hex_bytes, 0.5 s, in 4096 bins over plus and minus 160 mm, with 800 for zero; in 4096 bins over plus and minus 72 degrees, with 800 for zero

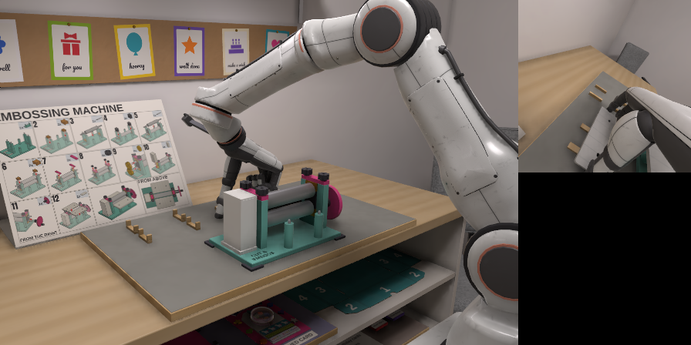R -23 382 1082, -6 99 9, 74 -1 67, 96, tips 21 -16 175, 21 142 177, 9 61 97, -13 57 87, -30 57 78. Base. Camera 415, 0 27 96, 100 -2 0

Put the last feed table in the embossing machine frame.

84B8105478217F668166980080080080080080080080F7D67FA8217D47F980C7E2800800800
